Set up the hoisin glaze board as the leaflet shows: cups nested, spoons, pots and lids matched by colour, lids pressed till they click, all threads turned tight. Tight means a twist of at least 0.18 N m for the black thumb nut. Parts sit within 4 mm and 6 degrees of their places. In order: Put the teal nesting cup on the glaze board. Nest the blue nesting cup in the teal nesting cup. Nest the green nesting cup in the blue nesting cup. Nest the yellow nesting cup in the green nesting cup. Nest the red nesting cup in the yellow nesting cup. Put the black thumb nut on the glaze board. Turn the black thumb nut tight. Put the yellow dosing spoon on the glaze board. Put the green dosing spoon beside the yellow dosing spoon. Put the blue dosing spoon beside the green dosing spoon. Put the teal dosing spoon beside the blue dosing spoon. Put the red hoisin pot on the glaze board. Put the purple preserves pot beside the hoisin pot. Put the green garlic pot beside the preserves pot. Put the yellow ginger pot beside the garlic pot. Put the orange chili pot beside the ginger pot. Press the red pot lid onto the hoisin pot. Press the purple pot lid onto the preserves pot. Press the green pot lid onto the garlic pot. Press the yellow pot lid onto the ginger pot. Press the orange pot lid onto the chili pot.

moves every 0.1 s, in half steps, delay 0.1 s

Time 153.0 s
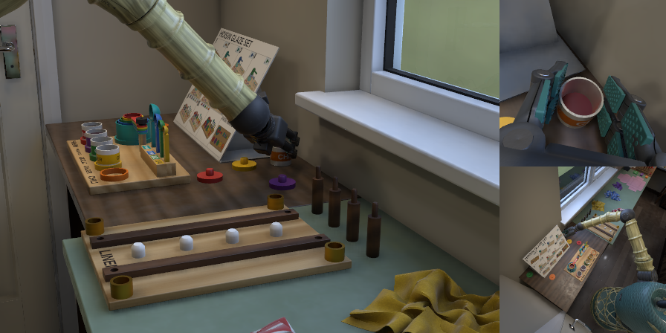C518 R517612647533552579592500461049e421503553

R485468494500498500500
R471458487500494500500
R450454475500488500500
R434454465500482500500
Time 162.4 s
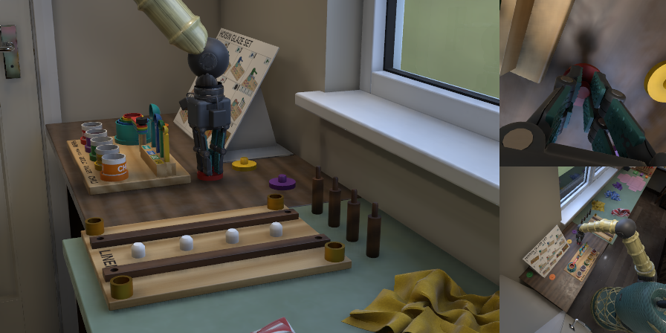C518 R477613620500600500585500552014e390470614

R466440558503474503500
R452448583504462506500
R445452597504456506500
R442452600504454506500
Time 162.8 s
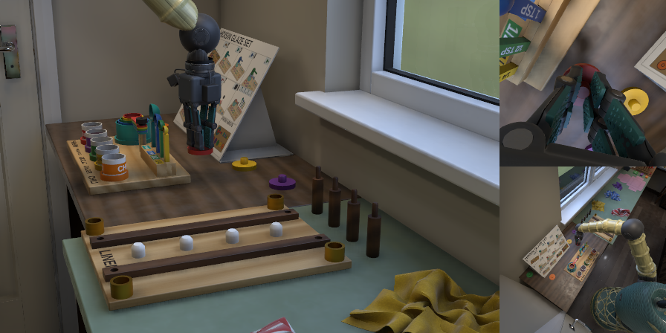C518 R468601634498600502572500570014e381462615

R440452599504454506500
R436456598504452508500
R425462592505450508500
R416470584505448508500
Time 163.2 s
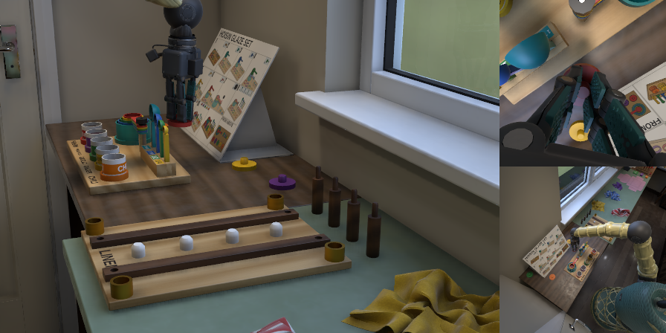C518 R455591656493600502542501591014e373457616

R403482571503448510500e475482493
R390494560501448509500e475482493
R385504545501450509500
R381512533501452509500
